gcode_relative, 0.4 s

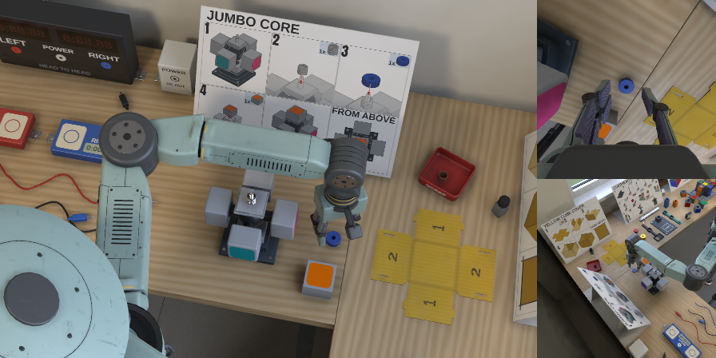R 697 -112 792, 0 0 -100, 75 -66 0, 50. Base. Camera 6 -380 2278, 42 25 -87, 54 -84 1

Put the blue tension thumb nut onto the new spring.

G91 G1 X-0.1 Y0.0 Z-11.1 A0.0 B0.0 C0.0 S43.1
